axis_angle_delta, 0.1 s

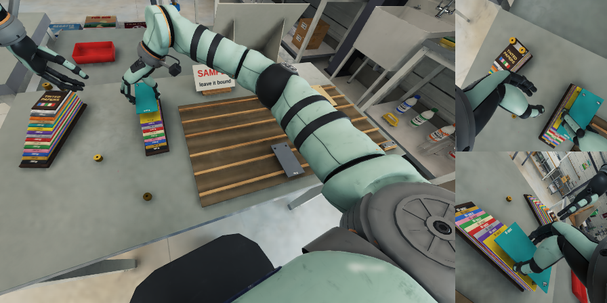R 632 -9 80, 8 0 -100, 7 100 0, 54, tips 15 4 104, 19 71 106, 3 70 106. L 659 119 148, -18 -70 -69, -33 -62 71, 30, tips 13 -18 104, 20 -60 106, 5 -61 105. Base. Head -26 46. Camera 176 -35 428, 46 -30 -84, -42 -90 9

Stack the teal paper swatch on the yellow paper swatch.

right position: -0.1 0.0 -0.3; gripper: 3.9; thumb: 0.0 1.0 0.0; index: -0.1 -0.6 0.0; middle: 0.0 -0.5 -0.1
left position: 0.0 0.0 0.0; gripper: 3.0; thumb: 0.0 0.1 0.0; index: 0.0 0.0 0.0; middle: 0.0 0.0 0.0
base: 0.0 0.0 0.0
